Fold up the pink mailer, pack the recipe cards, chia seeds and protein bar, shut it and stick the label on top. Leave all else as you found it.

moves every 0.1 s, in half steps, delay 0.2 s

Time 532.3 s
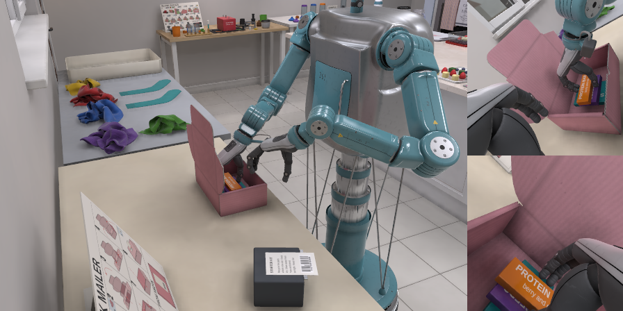C526 R488665548500600500408500462047t515515624i521577625m504577625e529626629 L517637508483598506590518461077t515499624i521407626m504407625e613613479

R491436524502476514500 L477504497484524529500t500499500i500499500m501500500
R485460526506468508500 L475504498484524529500t500495500i500502500m500501500
R479478527509466496500 L475506498483524530500t500499500m500503500
R476490526510464487500 L474506496484524529500t500496500
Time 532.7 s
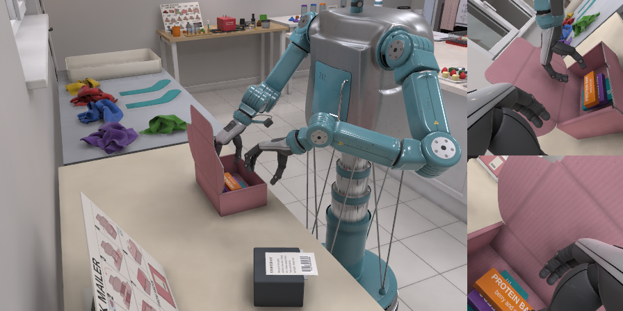C526 R487649552493600500413494452050t515515624i521579625m504580625e524623633 L512638508465594500577529444060t515490624i521414626m504415626e615613479

R476494526507462486500 L476506495484524529500i500504500m500504500
R477494528504462489500 L476504495484524529500t500497500i500502500m500501500
R476494530502462490500 L477504497483526530500t500492499i500505499m500502499
R476494530499462492500 L474504496483526530500t500499500i500501500m500501500
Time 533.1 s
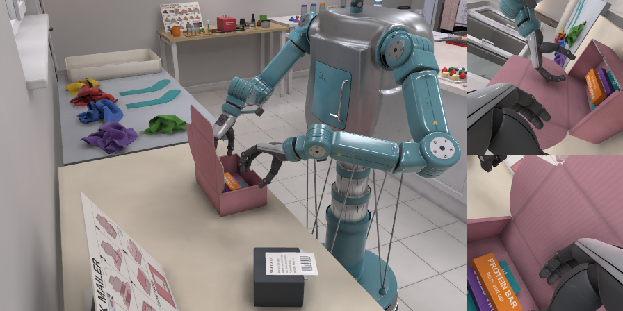C526 R482647558500600505428503430050t515514624i521579625m504580625e518619639 L506639507446584498559536428052t515486625i521419626m504420626e615613479

R476496530494462496500 L474506496483524530500t500502500
R477496532489462500500 L474506496484524529500i500499500m500499500
R477496532486462504500 L476506495484526529500
R480496529484464509500 L474506496483526530500
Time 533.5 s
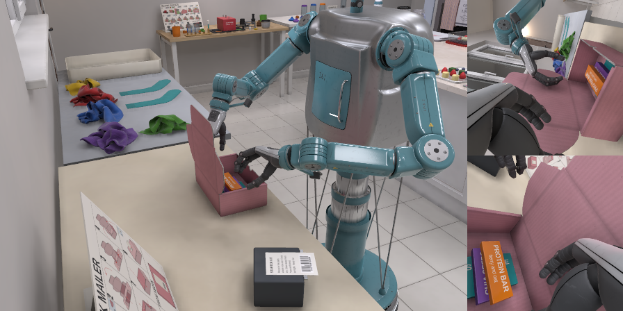C526 R477646564502600504450504413050t515514624i521579625m504580625e513616647 L500639506429571500538537415049t515485624i521420626m504421625e612615481

R482496528482468514500 L473508494483524530500
R484496527481470517500 L473508494483524530500
R483498525480470520500 L473506494483524530500
R484500523482472523500 L473506494483524530500
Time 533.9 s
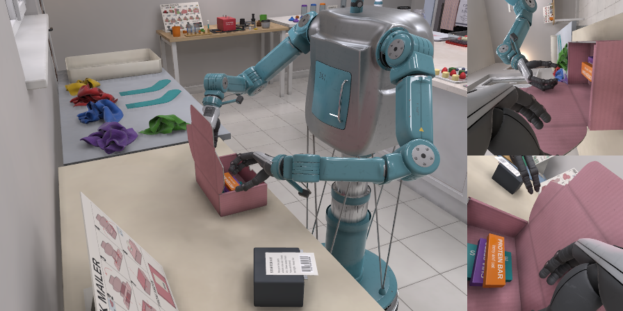C526 R473645570495600492473491404050t515514624i521579625m504580625e513615657 L494640506417555507514533407050t515486624i521421625m504420625e606620486

R486498522481474526500 L475506494484522527500
R487498521481474526500 L483504497490514517500
R487498519481476526500
R487498519484478527500 L500500500
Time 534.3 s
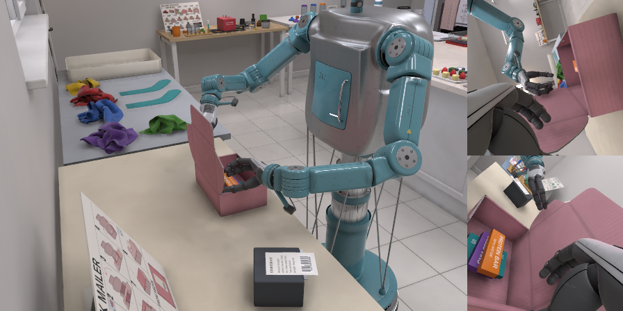C526 R470644574481595476496475403050t515514624i521579625m504580625e515615666 L489641505409539516493523403051t515486624i521421625m504420625e597622491

R488498516484478529500
R487498515483478531500
R487500515483478531500
R487500515485478531500
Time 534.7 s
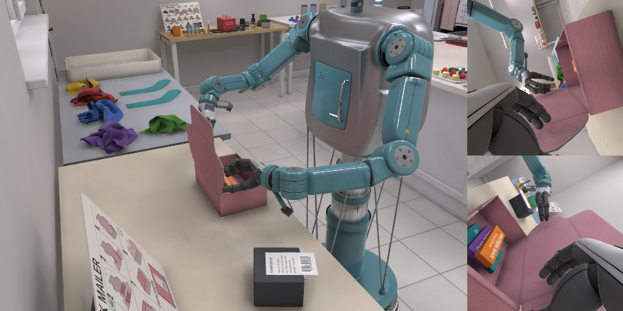C526 R466643577468586461517465408050t515514624i521579625m504580625e518615673 L488641505409538517492522403051t515486624i521421625m504420625e596622491

R488498512486480532500
R487498510487480534500
R487500510487480534500
R486498508487480534500
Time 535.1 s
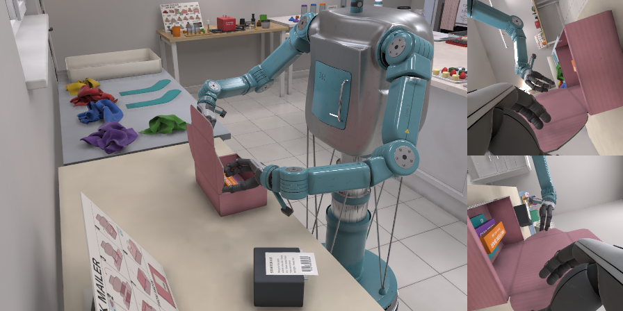C526 R463643579457573447538462416050t515514624i521579625m504580625e521617674 L488641505409538517492522403051t515486624i521421625m504420625e596622491

R486498508487480534500
R484498509489482535500
R486500508489482535500
R485500507489482535500
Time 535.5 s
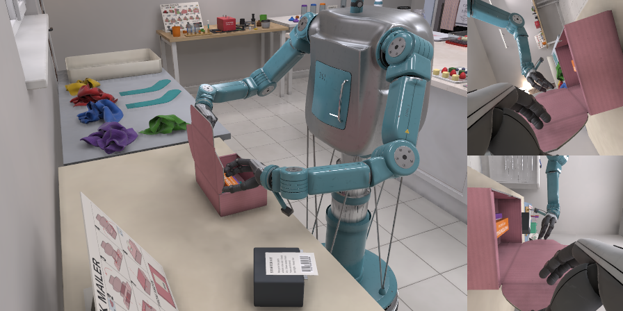C526 R460642581450556434559466426050t515514624i521579625m504580625e524620672 L488641505409538516492522403051t515486624i521421625m504420625e596622491

R485498507490484533500
R489498505495490522500
hold
hold
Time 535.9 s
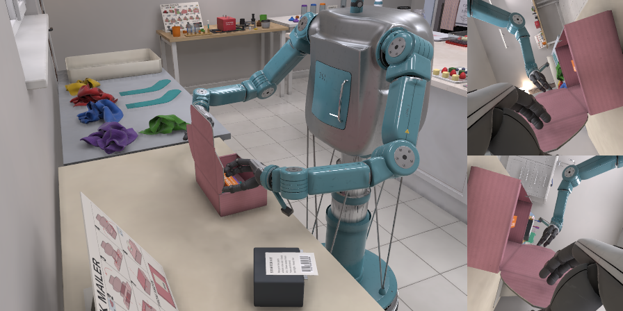C526 R457641582447539425573477436050t515514624i521579625m504580625e524622668 L488641505409538516492522403051t515486624i521421625m504420625e596622491

hold
R498500486 L485502505500502500500
R497502473499502498500e492498488 L473502512500504500500
R505502478 L471502519
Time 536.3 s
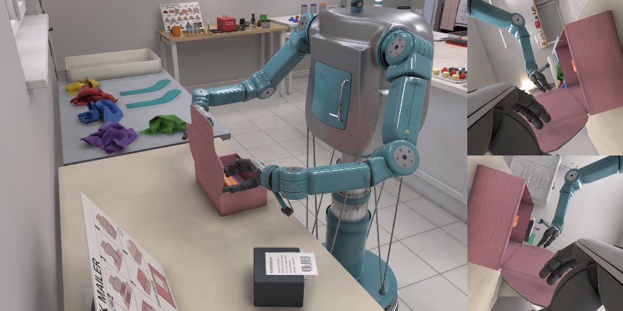C526 R457641582447538424574478437050t515514624i521579625m504580625e523622667 L488641505409538517492522403051t515486624i521421625m504420625e596622491

R522502495500502500500 L484502523
R535500504501502502500 L503500521
R538500503503504501500 L517500519
R540502497504508500500 L526500519498500501500
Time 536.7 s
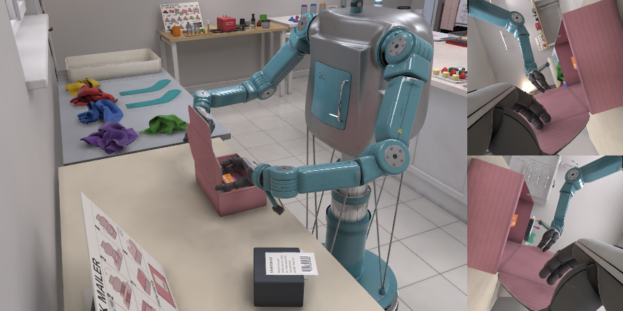C526 R459641578446538425573478436051t515513624i521579625m504580625e524622667 L484641509409538518490522403050t515486624i521421625m504420625e591621493

R542504492505512502500i500497500m500497500 L528500523498498501500
R543504489507514501500t501502500i500492500m500492500 L528500529497492499500
R543504483508516503500t501501500i500488500m500488500 L526502534495488498500t500499500i500503500m500502500
R535502476510518502500t501501500i500488500m500488500 L523502542492486497500t500499500i500508500m500508500
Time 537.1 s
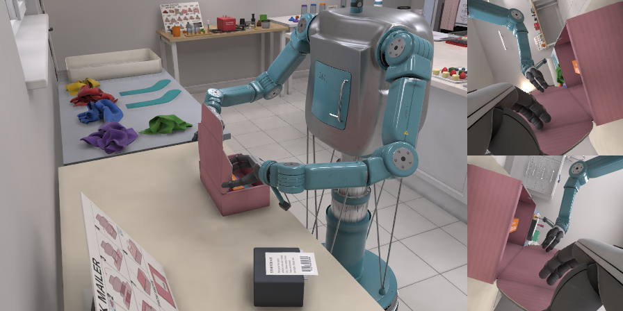C526 R467641578440540430569481430052t514511624i521578625m504578625e530624673 L489641513409538516491521403053t515488624i521421625m504420625e597623493

R530502469510518502500t500502500i500487500m500488500 L518502546492484497500t500498500i500512500m500512500
R525504467510518502500t501506500i500499499m500500499 L508506547492482497500t501498500i500512500m500512500
R521504469508518503500t501515500i500497498m500501499 L496510541492480497500i500512500m500512500e513502501
R517504470506518504500t502526498i500492496m500499498 L492512536492482497500t501497500i500506500m500505500e503504503
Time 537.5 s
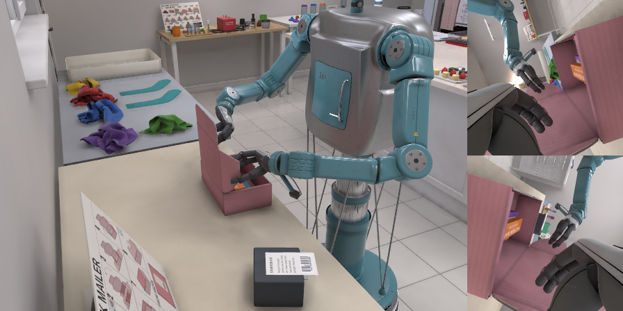C526 R473642574431543441560488421042t514506624i521562626m504563626e533624677 L493642520409541504503516401049t514494624i521430625m504429625e606626493

R510502474506516504500t502526497i500489496m500495498e521524469 L493510534492482497500t501485500i500504498m500500499e498510514
R503500483505510502500t502521496i500491497e512514477 L492512532494484496500t502474498i500508496m500501498
R501500493t501515496i499495498m500497499e502504490 L490510526494484496500t502467495i499512494m500504497
R499500498500502500500t501519494i499490498m500490498e501502497 L492508517495490498500
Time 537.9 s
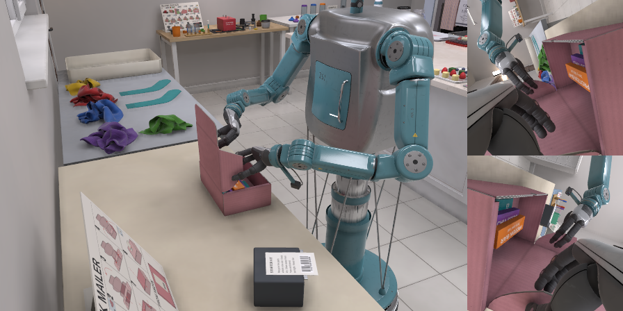C526 R476642570424543451551492414020t516524623i521556622m504563623e537628673 L492644526410542491515510402039t515492624i521439625m504436625e608627495

Rt500514496i499490498m500490499 Lt503477493i499512497m500510498
Rt500514495i500488497m500490499 Lt502485495m500509499
Rt500517494i500485495m501492499 Lt502485495i500512497m500509499
Rt500520493i499484494m501493499 Lt502483494i500514495m500507499
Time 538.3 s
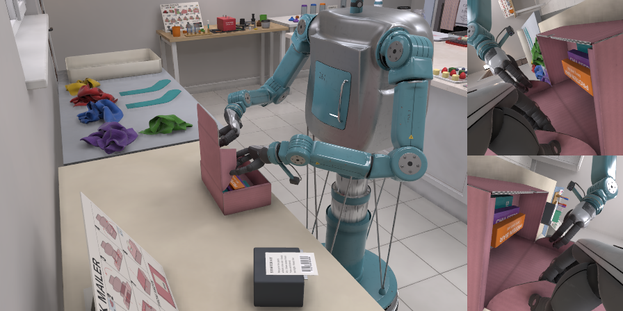C526 R476642569423543453549493413002t517534622i520550622m504553622e537629672 L491645529411543482523506403005t516466621i520449621m504444622e607630500

Rt501521492i499483493m500494499 Lt502481493i499516494m501507499
Rt501523491i501483493m500494499 Lt501480492i499517493m501506499
Rt501525490i499482492 Lt502478492i499518493
Lt502476491i498518492m500505499
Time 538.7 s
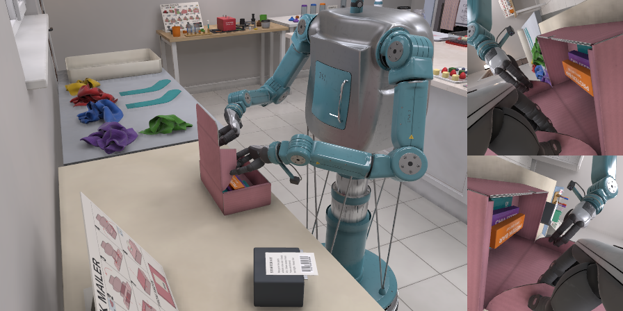C526 R476642569423543453549493413000t517533623i520547623m504546622e537629672 L491645529411543482523507403000t516467622i521452623m505452621e607630500

Lt502475491
hold
Rt502528489 Lt502474490m500503499
R507502501 L504504500
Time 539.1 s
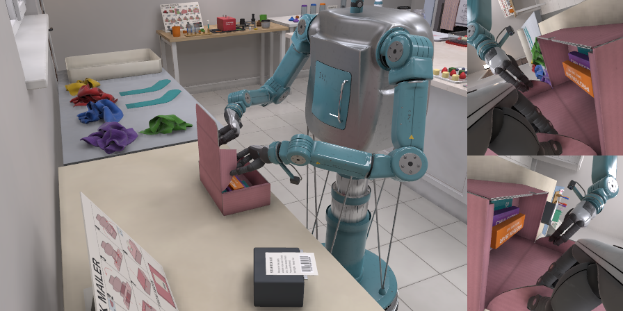C526 R476642569423543454549493413000t517532623i520545624m505545623e538629672 L491645529412543482523506403000t516468623i520454624m505454622e607630500

R519508513501502497500 L518510496501504502500
R529514520 L529516496498506505500
R527518516501502497500 L528520499497504508500
R520524511502500495500 L521524504496502511500i499517491
R516528506 L516528506496502511500
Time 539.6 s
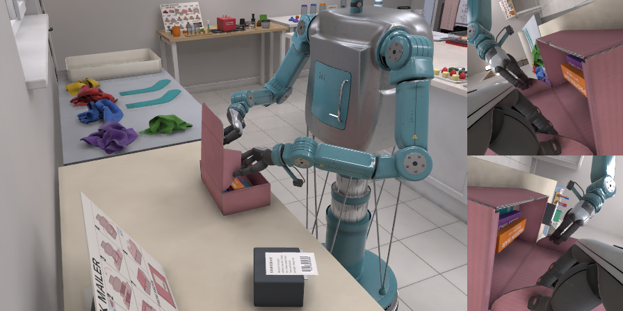C526 R479643572422544455547493412000t516533623i520545624m505545623e541630674 L494646528410541483521506402000t515467623i520454624m505454623e611629498

R516530506502498495500 L513530505496502511500
R512532508504500494500 L512530503497500508500e507488482
R508532508t505526490i498482491m500497499 L511530500497500508500t505475490i499518490e505488482
R506530508502500495500 L507528497496500506500e504492489
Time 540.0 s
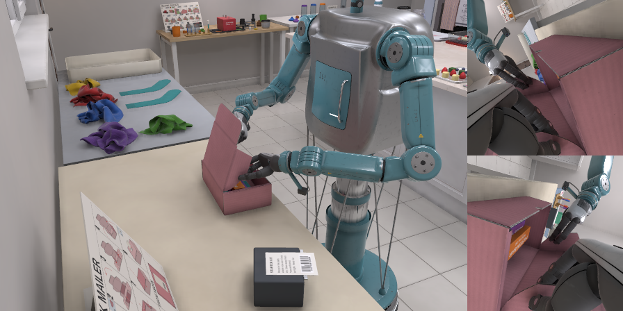C526 R483647574423546455547492412000t515533623i521546624m505546623e544630677 L498650529407533483520506402000t514467623i520454624m505454623e615628496

R502528510 L506526493496500506500e505500502
R498526510502498495500 L505522491e510510517
R495520509 L503518492499500503500e511516524
R495514504503500497500
